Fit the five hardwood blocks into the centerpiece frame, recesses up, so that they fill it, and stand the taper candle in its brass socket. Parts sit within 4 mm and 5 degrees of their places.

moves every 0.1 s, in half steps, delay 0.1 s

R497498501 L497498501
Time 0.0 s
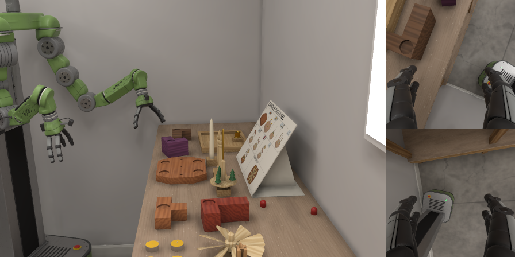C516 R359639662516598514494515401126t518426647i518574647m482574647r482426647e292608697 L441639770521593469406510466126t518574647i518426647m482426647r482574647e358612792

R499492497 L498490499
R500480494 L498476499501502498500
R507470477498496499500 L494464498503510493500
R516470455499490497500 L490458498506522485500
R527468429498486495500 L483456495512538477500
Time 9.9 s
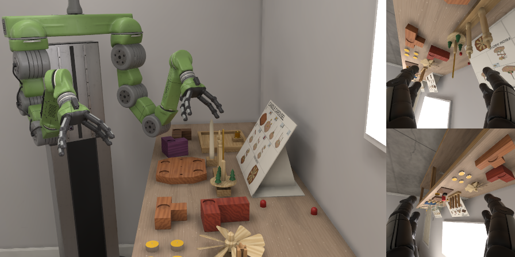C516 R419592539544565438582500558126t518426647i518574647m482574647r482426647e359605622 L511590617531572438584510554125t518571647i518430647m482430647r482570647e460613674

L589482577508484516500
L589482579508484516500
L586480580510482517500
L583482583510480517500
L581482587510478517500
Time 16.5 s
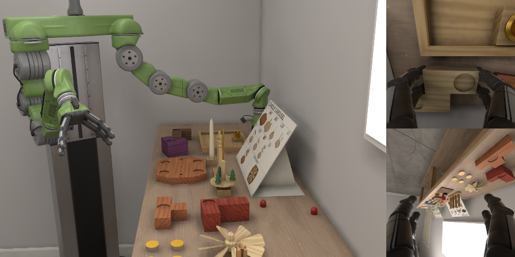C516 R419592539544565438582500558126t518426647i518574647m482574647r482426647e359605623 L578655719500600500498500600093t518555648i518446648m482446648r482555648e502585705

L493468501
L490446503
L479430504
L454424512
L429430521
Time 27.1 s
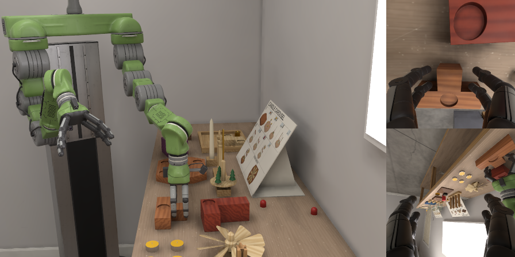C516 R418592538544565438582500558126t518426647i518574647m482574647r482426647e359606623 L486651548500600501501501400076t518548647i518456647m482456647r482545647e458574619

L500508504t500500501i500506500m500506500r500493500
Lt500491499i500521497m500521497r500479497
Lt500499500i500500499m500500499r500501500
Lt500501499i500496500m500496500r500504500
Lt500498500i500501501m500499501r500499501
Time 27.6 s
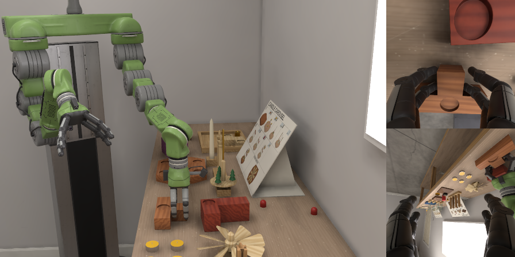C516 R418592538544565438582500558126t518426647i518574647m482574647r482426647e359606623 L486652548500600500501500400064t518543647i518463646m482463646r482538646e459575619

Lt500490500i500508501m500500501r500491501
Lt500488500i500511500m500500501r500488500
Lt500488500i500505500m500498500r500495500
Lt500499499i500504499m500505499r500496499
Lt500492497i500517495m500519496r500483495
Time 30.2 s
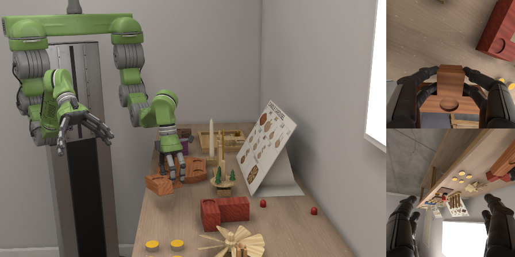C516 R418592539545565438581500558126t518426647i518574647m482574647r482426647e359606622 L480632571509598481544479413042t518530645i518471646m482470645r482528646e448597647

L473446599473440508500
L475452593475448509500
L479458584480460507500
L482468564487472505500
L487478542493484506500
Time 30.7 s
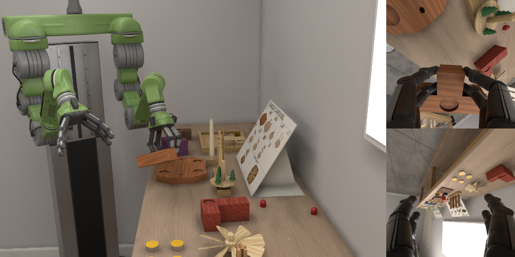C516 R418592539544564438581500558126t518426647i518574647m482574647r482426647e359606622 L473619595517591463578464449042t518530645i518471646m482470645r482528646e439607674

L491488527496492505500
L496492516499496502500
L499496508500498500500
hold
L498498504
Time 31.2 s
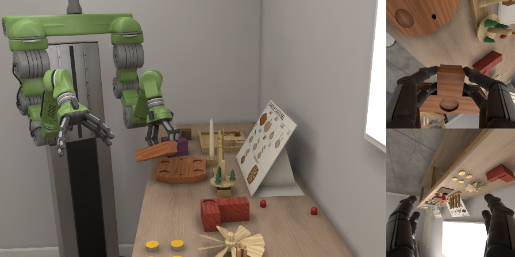C516 R418592538544565438582500558126t518426647i518574647m482574647r482426647e359606622 L472617600518591462582465455042t518530645i518471646m482470645r482528646e436607679

L498496504499500502500
hold
hold
B499500503
B498499510
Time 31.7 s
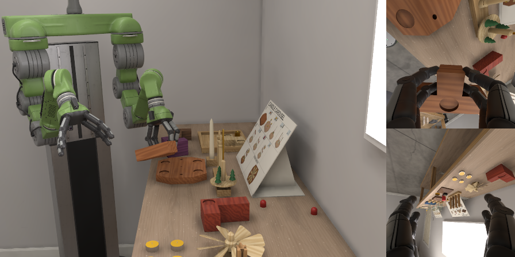C516 R419592539545565438581500558126t518426647i518574647m482574647r482426647e359606622 L472617600518591462582465455042t518530645i518471646m482470645r482528646e436607680

B496499520
B494498529
B491497538
B490497547
B488496554
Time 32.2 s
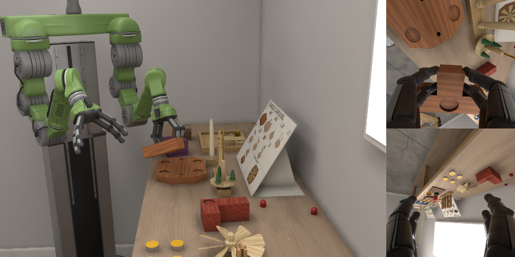C516 R431592545551565443575500566126t518426647i518574647m482574647r482426647e362606623 L478617612521591464586465463042t518530645i518471646m482470645r482528646e434607686

B487495561
B486495567
B485495572
B484494576
R497498503498500499500 B483494579
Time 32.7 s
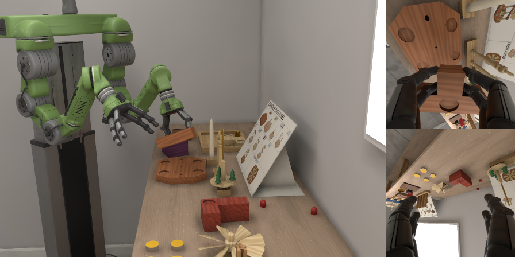C516 R456592567563565457557500582126t518426647i518574647m482574647r482426647e371606625 L486617643529591470593465486042t518530645i518471646m482470645r482528646e426607704

B483494581
B483494581
B483493581
B483494579
B484494577
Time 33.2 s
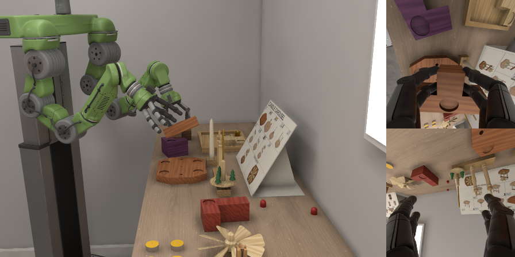C516 R481592605574564479527500596126t518426647i518574647m482574647r482426647e381606632 L484617686538591481592465517042t518530645i518471646m482470645r482528646e405607725

B484494573
B485495568
B487496563
B489496556
B490496548
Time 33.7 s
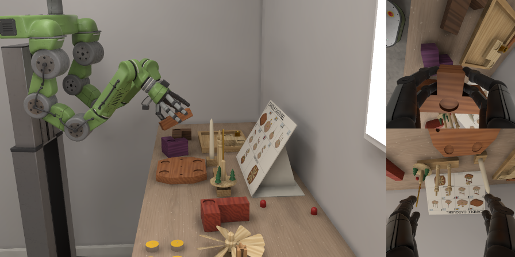C516 R489592635577564497504500600126t518426647i518574647m482574647r482426647e386606638 L474617715541591491586465538042t518530645i518471646m482470645r482528646e391607734

B491497540
B493498531
B495499522
B497499513
hold
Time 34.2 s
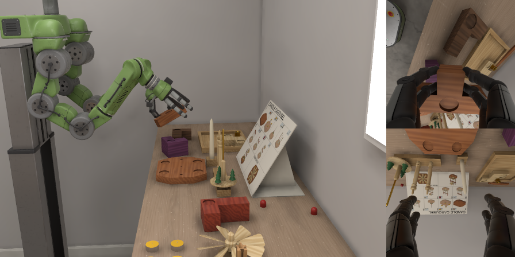C516 R491592651577564507491500600126t518426647i518574647m482574647r482426647e389606642 L466617729542591496580465548042t518530645i518471646m482470645r482528646e379607738

hold
hold
hold
hold
hold
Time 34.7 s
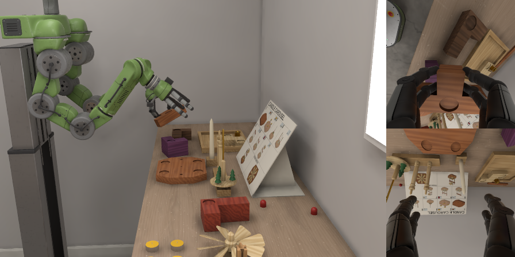C516 R492592651576564507491500600126t518426647i518574647m482574647r482426647e389606642 L466617729542591496580465548042t518530645i518471646m482470645r482528646e379607738

L512502503497494501500
L532508507494488504500
L554512511489476511500
L571518516487464516500
L583522519485452520500
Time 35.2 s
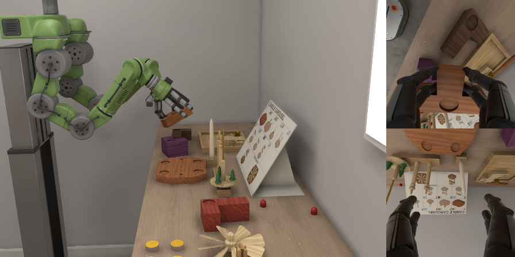C516 R491592651577564507491500600126t518426647i518574647m482574647r482426647e389606642 L474620730536593496575473560042t518530645i518471646m482470645r482528646e387606738

L586522518484444524500
L584522517484440524500
L581522518489438521500
L583524519491436522500
L585526520494438521500
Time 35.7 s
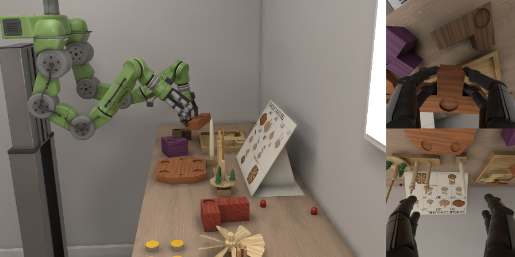C516 R492592651577564507491500600126t518426647i518574647m482574647r482426647e389606642 L500629736512599498531498595042t518530645i518471646m482470645r482528646e421595738

L579530517497446518500
L569530515499456513500
L547526511500472506500
L524520505500484500500
L508514501
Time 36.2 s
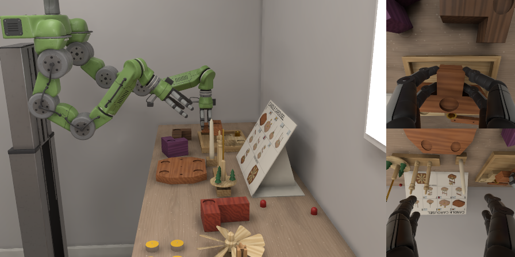C516 R492592651576564507491500600126t518426647i518574647m482574647r482426647e389606642 L516637739498600499496501600042t518530645i518471646m482470645r482528646e439582739

L500508500502498496500
hold
hold
L498498499
hold
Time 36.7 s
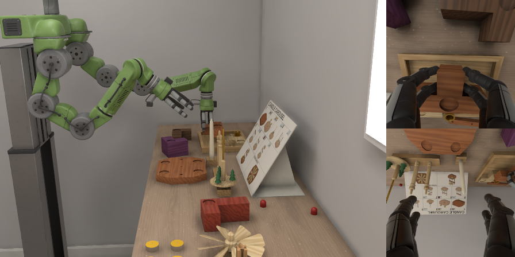C516 R492592651576564507491500600126t518426647i518574647m482574647r482426647e389606642 L516639739499600500496500600042t518530645i518471646m482470645r482528646e439582739

hold
hold
L494496500499498497500
L491498501500494496500
L491502501
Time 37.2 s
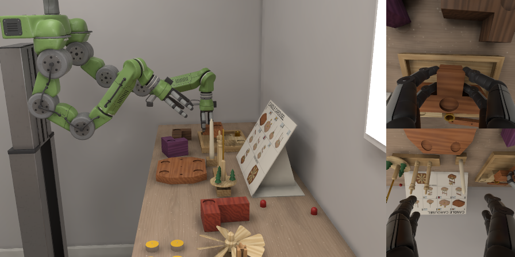C516 R492592651576564507491500600126t518426647i518574647m482574647r482426647e389606642 L516639739500600499494501600042t518530645i518471646m482470645r482528646e439583739

L493506501501498498500
L496506500
L498508499
L498508499
L496506498
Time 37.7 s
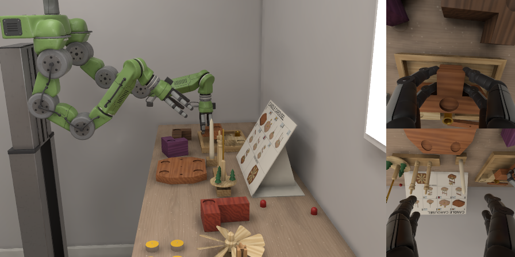C516 R492592651576564507491500600126t518426647i518574647m482574647r482426647e389606642 L515641739501600500493500600042t518530645i518471646m482470645r482528646e437585739

L498506499
L500506500
L500506500
L500506500
L500506500
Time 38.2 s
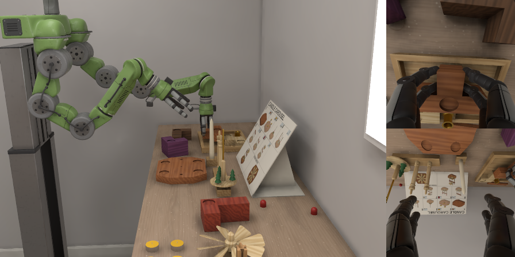C516 R492592651576564507491500600126t518426647i518574647m482574647r482426647e389606642 L516645739501600500493500600042t518530645i518471646m482470645r482528646e438586739

L497506501
L496508500
L496508500
L496506500
L496506498
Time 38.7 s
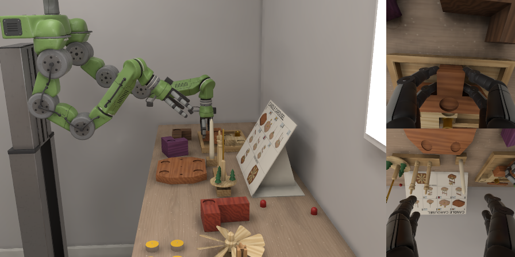C516 R492592651576564507491500600126t518426647i518574647m482574647r482426647e389606642 L516647739501600500493500600042t518530645i518471646m482470645r482528646e438586739

L498508499
L498508499
L497504501
hold
hold
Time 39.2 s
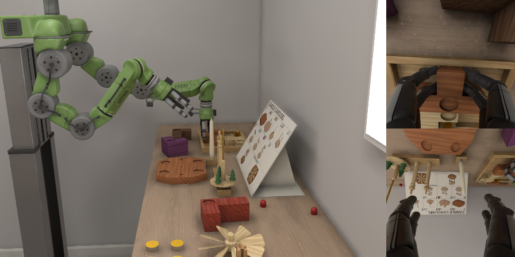C516 R492592651576564507491500600126t518426647i518574647m482574647r482426647e389606642 L516650739501600500493500600042t518530645i518471646m482470645r482528646e438586739

hold
hold
L496498498
L496500498
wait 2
Lt500488497i500520494m500519495r500479494
L498498499t500499500i500501500m500501500r500499500
Lt500501500i500499500m500499500r500501500
Lt500501500i500499500m500499500r500501500
Lt500501500i500499500m500499500r500501500
L496496500t500502500i500498500m500498500r500502500
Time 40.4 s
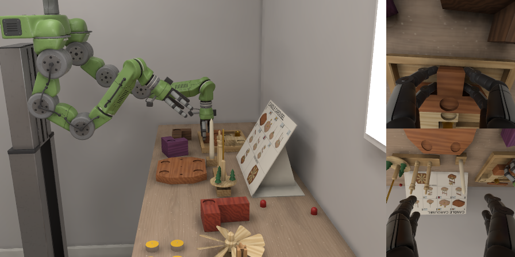C516 R491592651576564507491500600126t518426647i518574647m482574647r482426647e389606642 L516650739501600500493500600047t518532646i518469646m482468646r482531646e438586739

L496484500t500509500i500490500m500491500r500510500
L493470497500498500500t500515501i500485501m500486501r500516500
L477458482500496500500t500518501i500482501m500482501r500519500
L458454466500492500500t500518500i500482500m500482500r500518500
L437454448500488500500t500514500i500482500m500482500r500518500
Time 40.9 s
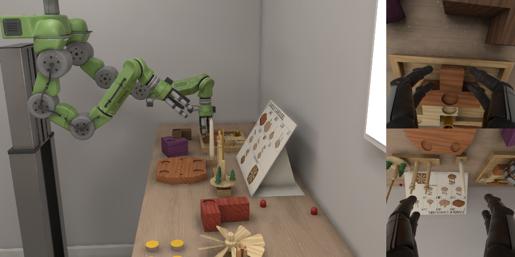C516 R492592651576564507491500600126t518426647i518574647m482574647r482426647e389606642 L514644738502600500491501600076t518547647i518455647m482454647r482546647e436588739

L421456435500484500500t500516500i500482499m500482499r500518499
L410464429499482502500t500514501i500483500m500483500r500517500
L405470427499480502500
L405474427500480504500t500506500i500495500
L406478429500482506500t500504499
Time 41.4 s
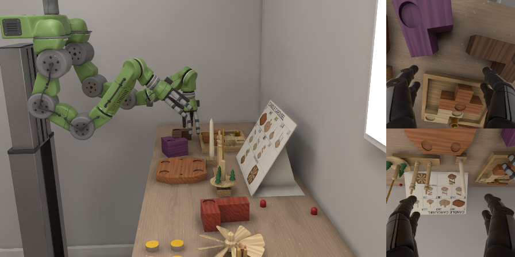C516 R491592651576564507491500600126t518426647i518574647m482574647r482426647e389606642 L494634721504600500477501597126t518571647i518427647m482427647r482573647e419598732

L412486436500486506500t500501500
L423494445500488506500
L445504460500492504500t500499500
L466514477
L484516491499498502500
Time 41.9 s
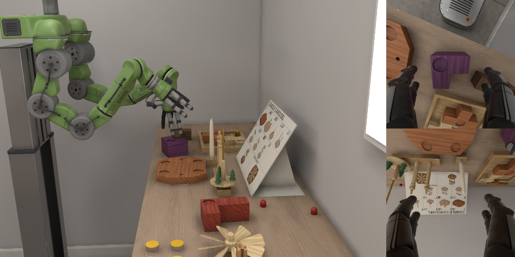C516 R491592651577564507491500600126t518426647i518574647m482574647r482426647e389606642 L473631705501600500465500594126t518573647i518427647m482426647r482574647e404597727

L494514498
Le490462503
hold
hold
L497512501499500502500t500497500i500502500m500503500r500497500
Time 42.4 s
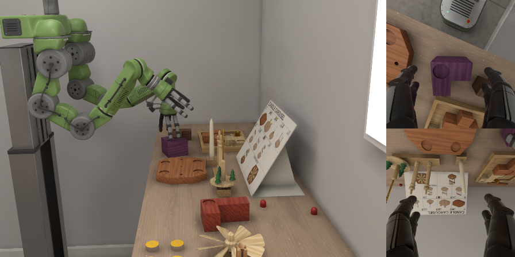C516 R492592651576564507491500600126t518426647i518574647m482574647r482426647e389606642 L471634704501600500464500593126t518573647i518427647m482426647r482574647e402599727

L497528501t500495500i500504500m500505500r500495500e501512503
L499538502e495512502
L498542499t500497499i500503499m500504499r500497499e491514501
Re502500501 L498534499t500498501i500504501m500505501r500496501e496518500
L497522501t500489503i500517504m500517504r500483504
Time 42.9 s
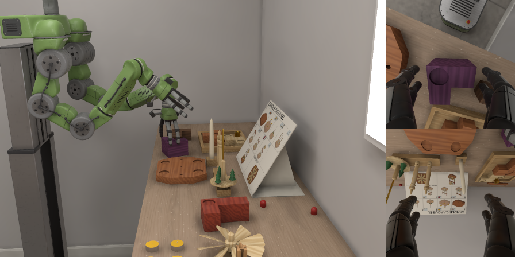C516 R492592651576564507491500600126t518426647i518574647m482574647r482426647e389606642 L471641704499600500464500593121t518568647i518431647m482432647r482568647e401602728

L497510501t500499501i500503501m500503501r500497501
Lt500494501i500510501m500510501r500490501
Lt500505498i500492497m500491497r500508497
hold
Lt500501498i500496498m500496498r500507498
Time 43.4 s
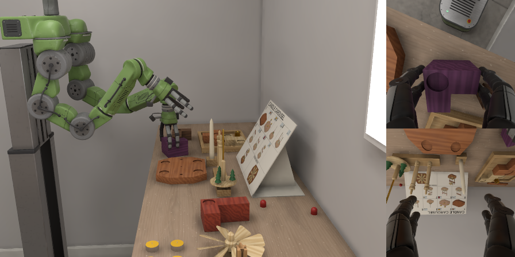C516 R491592651576564507491500600126t518426647i518574647m482574647r482426647e389606642 L471644704500600500464500593105t518562648i518441649m482442649r482559649e401604728

Lt500492499i500506499m500507499
Lt500486500i500511500m500511500
Lt500494500i500511500m500510500
Lt500503500i500504500m500505500
Lt500500501i500506501m500507501r500493502
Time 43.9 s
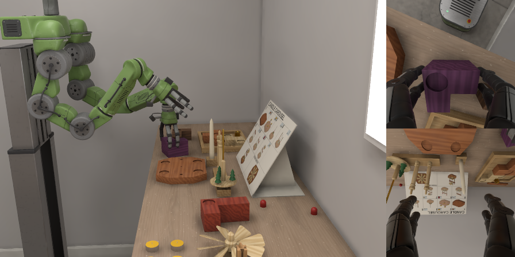C516 R492592651576564507491500600126t518426647i518574647m482574647r482426647e389606642 L471645704500600500464500593097t518558647i518445647m482445647r482566647e401604728

Lt500486501i500522500m500522500r500474503
Lt500473500i500539496m500539496r500458500
Lt500469499i500542493m500542493r500458497
hold
Lt500471499
Lm500542493r500460498
hold
L497496501
L499482502500498500500
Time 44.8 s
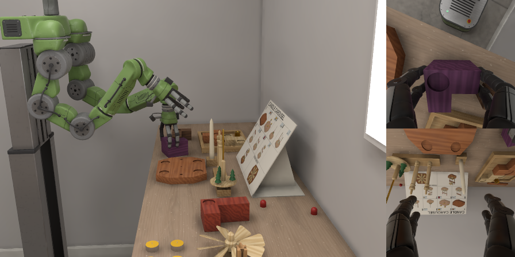C516 R492592651576564507491500600126t518426647i518574647m482574647r482426647e389606642 L471644704500600500464500593093t518557647i518448647m482449647r482557648e401604728

L502462505500492500500
Re502502501 L512438518500478500500e514450503
L522422535500462500500
L533422552501452498500
L534436559501452498500
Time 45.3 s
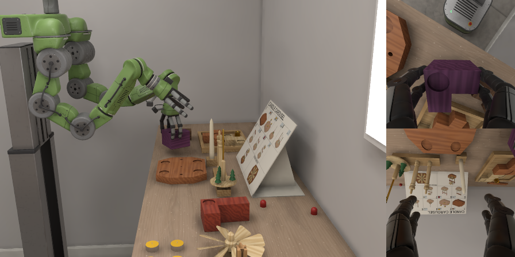C516 R492591651577564507491500600126t518426647i518574647m482574647r482426647e389606642 L474633708499600500449500586093t518557647i518448647m482449647r482557648e404595728

L526452552500464500500
L512468539500478500500
L501482524500488500500
L497488514
hold
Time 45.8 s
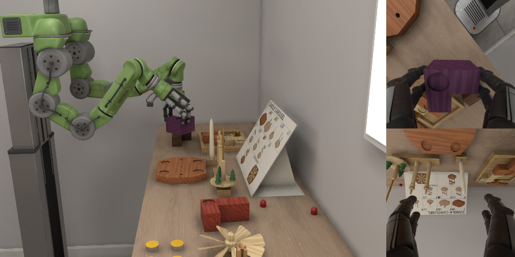C516 R492592651576564507491500600126t518426647i518574647m482574647r482426647e389606642 L480622720499600499426500567093t518557647i518448647m482449647r482557648e409587732

L496496500501500498500
hold
hold
B501500500
B507498500
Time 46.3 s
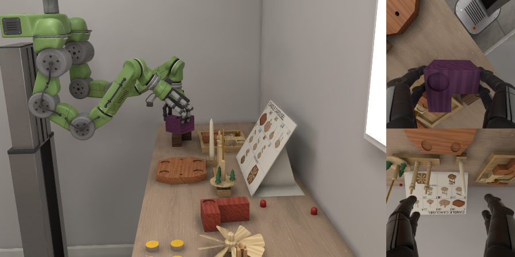C516 R492592651576564507491500600126t518426647i518574647m482574647r482426647e389606642 L480622721500600500426500567093t518557647i518448647m482449647r482557648e408587732

B518495499
L503498499 B529491498
B538488497
B544487497
B546487497
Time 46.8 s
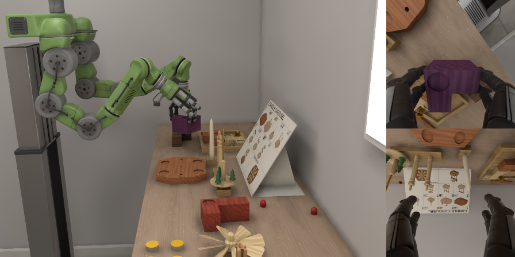C516 R501591648577564506492500600126t518426647i518574647m482574647r482426647e400606639 L490621717500600499426500568093t518557647i518448647m482449647r482557648e420587729

B542488497
B534490497
L486490503 B523493498
B510496499
hold
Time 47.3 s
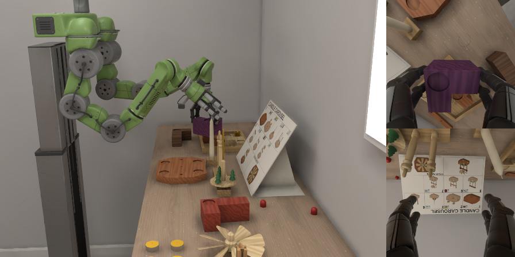C516 R524592640576564506493500600126t518426647i518574647m482574647r482426647e420606633 L513622709499600500427499569093t518557647i518448647m482449647r482557648e441587722

hold
hold
hold
hold
hold
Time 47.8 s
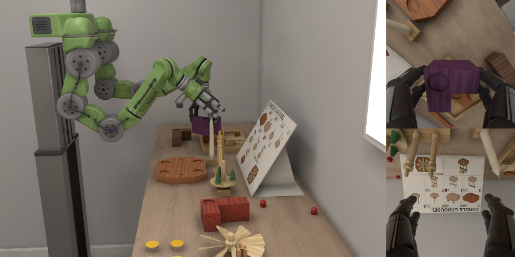C516 R522591640577564505493500600126t518426647i518574647m482574647r482426647e420606633 L511621709500600500427500569093t518557647i518448647m482449647r482557648e441587722

hold
hold
hold
L507494516500496500500
L524496531500490500500
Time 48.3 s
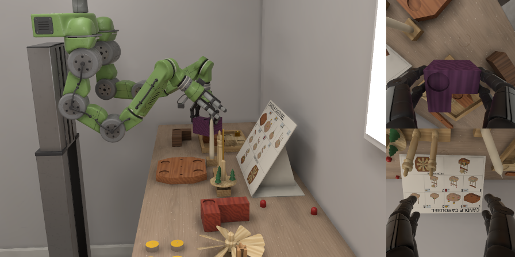C516 R523592640577564506493500600126t518426647i518574647m482574647r482426647e420606633 L512622709500600500427500569093t518557647i518448647m482449647r482557648e441587722

L543496552500478500500e536486519
Re500500500 L556494570501466498500e541472526
L567492585501454498500e553466535
L571494596499444497500e562468538
L574494599500440496500
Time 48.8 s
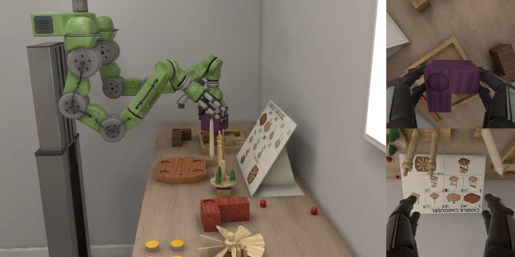C516 R523592640577564506493500600126t518426647i518574647m482574647r482426647e420606633 L525622724498600500413499548093t518557647i518448647m482449647r482557648e451582728

L575498597502442496500
L570502589502450496500
L559508578502460496500
L539516553502474496500
L520518530502486496500
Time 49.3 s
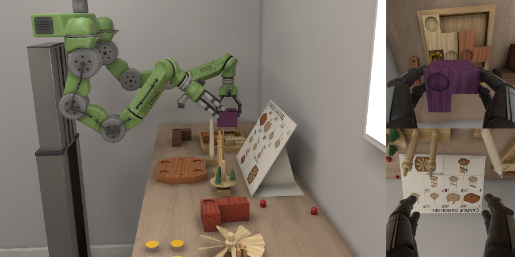C516 R523592640577564505493500600126t518426647i518574647m482574647r482426647e420606633 L546624750498600499400498500093t518557647i518448647m482449647r482557648e471574740

L506514511
L499508502
hold
hold
L496496498501500498500
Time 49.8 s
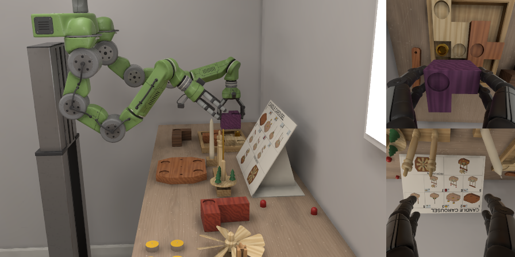C516 R523592640577564505493500600126t518426647i518574647m482574647r482426647e420606633 L548628753500600499400500496093t518557647i518448647m482449647r482557648e472575741

hold
hold
L498494499
hold
L498496499
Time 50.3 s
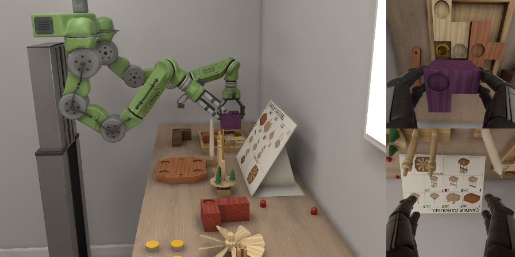C516 R523592640577564505493500600126t518426647i518574647m482574647r482426647e420606633 L548628753500600500400500496093t518557647i518448647m482449647r482557648e471575741

L502496501
L504498502
L503500503
L499504502
L496506498
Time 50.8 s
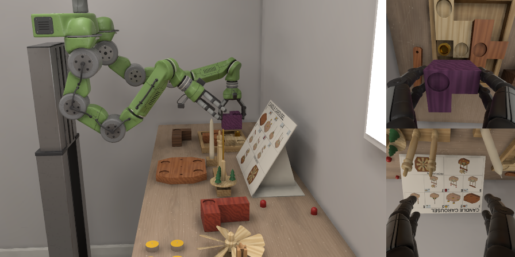C516 R523592640577564505493500600126t518426647i518574647m482574647r482426647e420606633 L549629753500600500400500496093t518557647i518448647m482449647r482557648e473574742

L496506498
L496506498
L496506498
L496506500
L496506500
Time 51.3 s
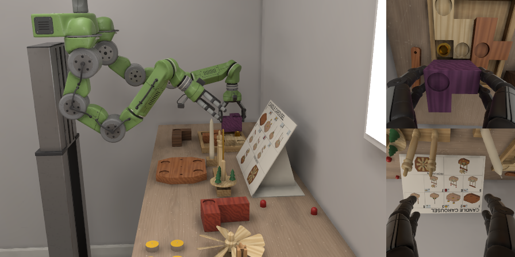C516 R523592640577564505493500600126t518426647i518574647m482574647r482426647e420606633 L549632753500600500400500496093t518557647i518448647m482449647r482557648e472575741

L495506502
L496506500
L496506498
L496506498
L496504498
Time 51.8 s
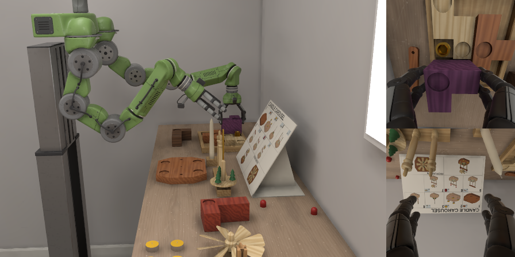C516 R523592640577564505493500600126t518426647i518574647m482574647r482426647e420606633 L549635754500600499400500496093t518557647i518448647m482449647r482557648e472577742

L495504496
L493504495
L493506495
L495504496
L494504498
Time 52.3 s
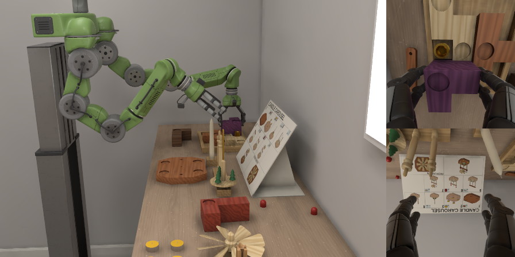C516 R523592640577564505493500600126t518426647i518574647m482574647r482426647e420606633 L548637753500600500400500496093t518557647i518448647m482449647r482557648e472578741

L496506498
L498508499
L498506499
L496504498i500541494m500541493r500461498
L496506498
